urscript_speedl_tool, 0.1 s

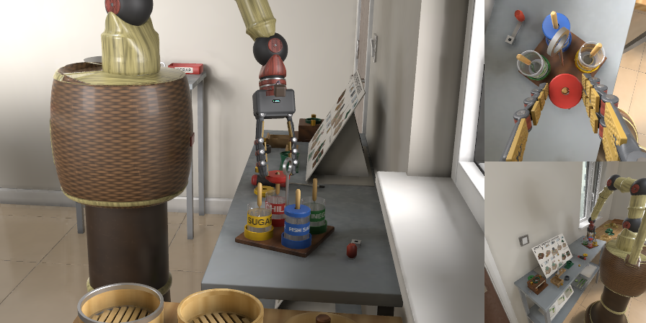R 85 457 1481, 6 93 -37, -98 0 -18, 54. Camera 603, 0 29 96, 100 -1 0

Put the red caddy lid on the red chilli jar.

speedl(in_tool([-0.035, 0.004, 0.079, 0.00, 0.02, 0.01]), a=5)
rq_move(170)
